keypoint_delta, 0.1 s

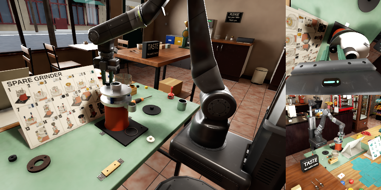R -161 287 725, 0 100 0, 98 0 -20, 25. Base. Camera 515, 2 43 90, 100 -5 0

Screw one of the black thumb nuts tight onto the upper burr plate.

R501500500528500505472499496 B500500500
